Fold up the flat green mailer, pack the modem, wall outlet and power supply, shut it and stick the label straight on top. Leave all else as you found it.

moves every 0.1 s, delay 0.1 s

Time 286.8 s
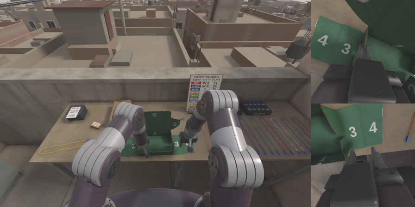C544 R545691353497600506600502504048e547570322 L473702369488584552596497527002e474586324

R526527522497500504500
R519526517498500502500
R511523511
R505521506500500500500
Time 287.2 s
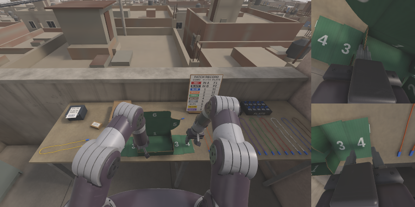C544 R556701363491600500599509505048e556583329 L472702369488584552596497527002e474586324

R500519503
R497517501
R497512500
hold
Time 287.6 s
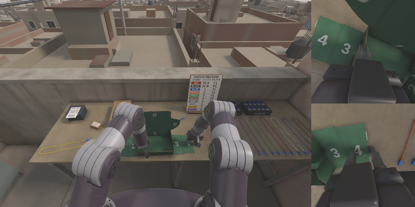C544 R558710364491600499599509505048e558591332 L472702369488584552596497527002e474586324

R498502500500500500503
R498502500500500500503
R499502500
hold
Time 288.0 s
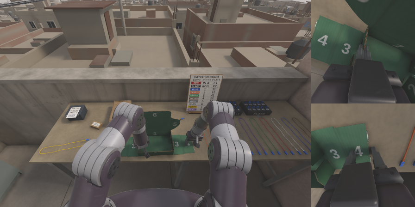C544 R558710365492600500600508505051e557592333 L473702369488584552596497527002e474586324

hold
R496502501 L499509499
R492501502 L498510499
R489501503 L498511499
R489501504
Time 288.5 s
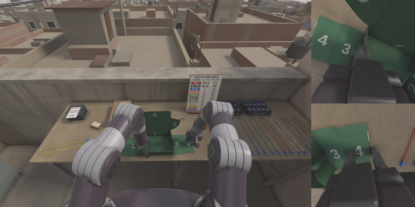C544 R556710365492600500600508505052e556592333 L472702369488584552596497527002e474587325

R492500504
R494499503500500501496 L499511499
R493493502
R492484501
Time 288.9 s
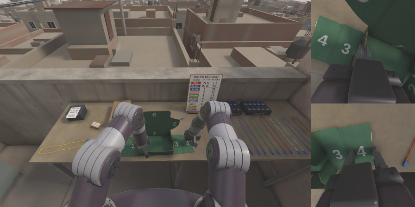C544 R554710366493600499600507505053e554592333 L472702369488584552596497527002e473587325

R487476501
R482473500500500502506
R482473500500500503500
R486477500500500505505
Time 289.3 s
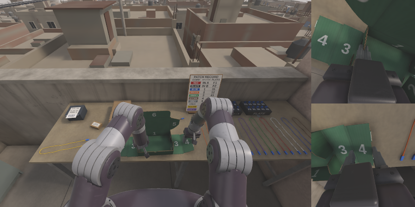C544 R552702366493600500600507505054e552584331 L471702369487584553596497528002e473587325

R502482501499500506500
R517487502499500505490
R523493502500500504486
R521498501500500504478
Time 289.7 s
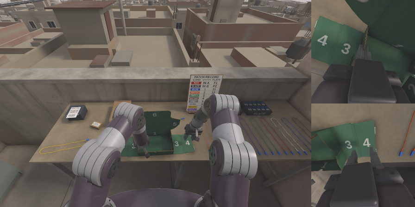C544 R553694366487599499599513505040e555579328 L473702369488584553596497527002e474586324

R519502501499500504500
R519503501500500504489
R518506501500500504500
R516509501500500504495
